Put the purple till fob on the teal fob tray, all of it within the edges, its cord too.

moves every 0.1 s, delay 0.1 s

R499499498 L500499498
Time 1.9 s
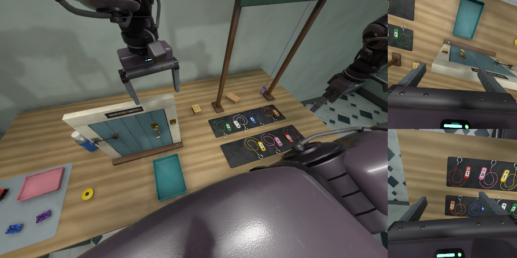C554 R633592345500600500411500455110e604502276 L472559323500600500411500455110e447478241 E473554

L501497495
R500499499 L504494490
L509487479
L515480468
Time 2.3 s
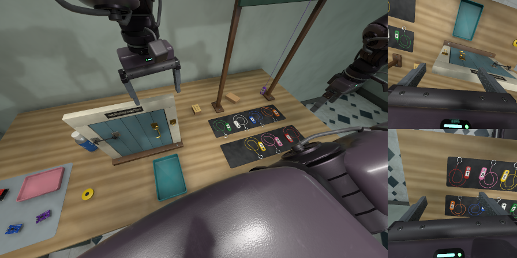C554 R633592345500600500411500455110e604502276 L474556319500600500411500455110e446476237 E473554

L518475461
L519474459
L519475460e492494477
R499499499 L519476460e488497485
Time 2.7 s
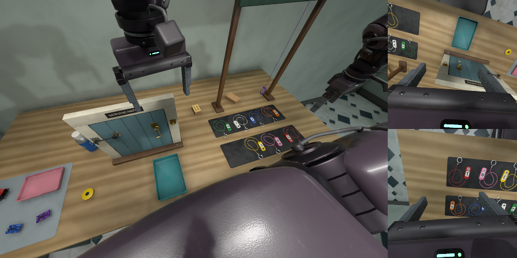C554 R633592345500600500411500455110e604502277 L483546302500600500411500455110e443472224 E473554

L515480467e489499493
L510486478e495500498
L505493488e499500501
L502497495
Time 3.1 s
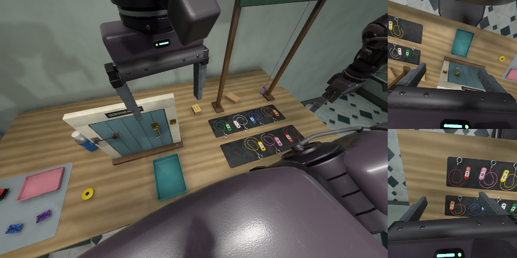C554 R633592345500600500411500455110e604502277 L488539292500600500411500455110e439472221 E473554

hold
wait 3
L499499498
L499499497
hold
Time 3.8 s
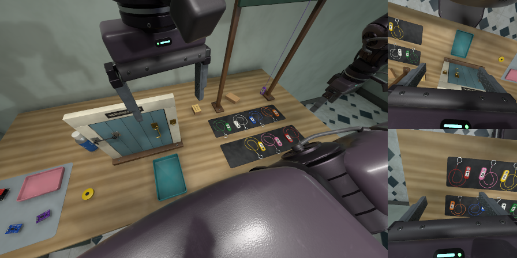C554 R633592345500600500411500455110e604502277 L488539292500600500411500455110e439472221 E473554

hold
hold
B495500505
B483498519
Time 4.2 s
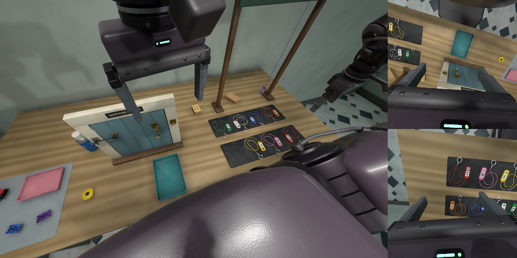C554 R633592345500600500411500455110e604502276 L488539291500600499411500455110e439471221 E473554

L500499496 B469496537
B456494552
B448492560
B447492561
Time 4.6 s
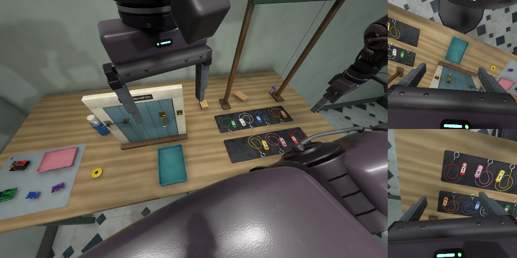C554 R634592345500600500411500455110e605501276 L488539291500600500411500455110e440471220 E473554

B452493556
B462495545
B476496530
B489499514
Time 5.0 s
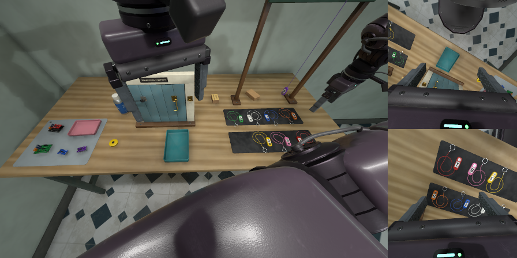C554 R633592346500600500411500455110e603502279 L488539292500600500411500455110e439472223 E473554

B490502512
B478505526
B463506544
B451507556
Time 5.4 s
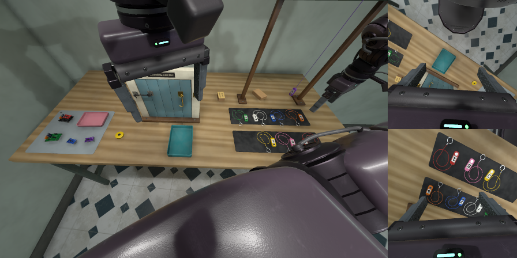C555 R633592344500600499411500455110e605501274 L488539291500600499411499455110e439471218 E473554

B446508561
B447508560
B454507553
B466505541
